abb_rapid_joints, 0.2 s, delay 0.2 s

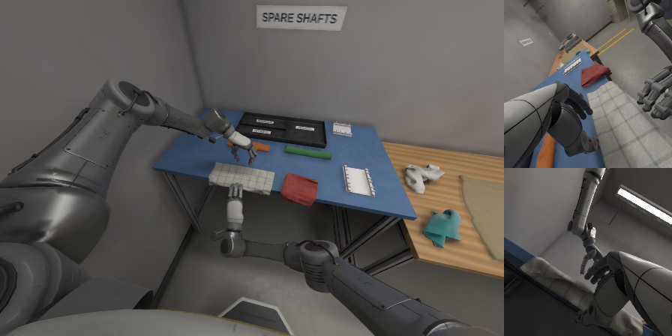R joints 40 -7 -100 45 -64 -87 131, 570 190 -17, 93 13 -34, 34 5 94, 63, tips 12 11 134, 25 90 135, 6 90 135, -11 91 131. L joints 86 45 -127 63 2 46 71, 707 180 72, 0 -4 -100, -5 100 -4, 44, tips 14 -21 134, 25 -81 135, 6 -81 135, -11 -81 132. Torso joints 835. Base. Head 12 46. Camera 135 19 634, 68 14 -72, 21 -98 0
T_ROB_R: MoveAbsJ [39.9,-6.7,-99.8,45.5,-64.4,-87.2,130.8], vmax, fine, tool0;
T_ROB_R: g_MoveTo 62.9;
T_ROB_R: Set_thumb [12.1,11.2,134.2];
T_ROB_R: Set_index [25.2,90.2,135.1];
T_ROB_R: Set_middle [6.4,90.4,135.2];
T_ROB_R: Set_ring [-11.3,91.1,131.5];
T_ROB_L: MoveAbsJ [86.0,45.1,-126.9,62.8,1.6,46.2,71.2], vmax, fine, tool0;
T_ROB_L: g_MoveTo 43.6;
T_ROB_L: Set_thumb [13.7,-21.1,134.1];
T_ROB_L: Set_index [25.0,-81.0,135.4];
T_ROB_L: Set_middle [6.4,-80.7,135.2];
T_ROB_L: Set_ring [-11.2,-81.5,131.7];
Set_torso [834.9];
Set_base [0.0,0.0,0.0];
Set_head [12.0,45.9];

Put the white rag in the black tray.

T_ROB_R: MoveAbsJ [40.3,-6.9,-99.6,44.2,-64.2,-86.4,131.7], vmax, fine, tool0;
T_ROB_R: g_MoveTo 71.3;
T_ROB_R: Set_thumb [11.3,6.6,133.2];
T_ROB_R: Set_index [25.2,94.6,135.1];
T_ROB_R: Set_middle [6.3,94.8,135.2];
T_ROB_R: Set_ring [-11.3,95.5,131.4];
T_ROB_L: MoveAbsJ [84.5,44.0,-126.6,60.9,1.7,47.3,69.7], vmax, fine, tool0;
T_ROB_L: g_MoveTo 43.3;
T_ROB_L: Set_thumb [13.2,-21.0,134.1];
T_ROB_L: Set_index [25.0,-81.1,135.4];
T_ROB_L: Set_middle [6.3,-80.7,135.1];
Set_base [-0.1,-0.2,0.0];
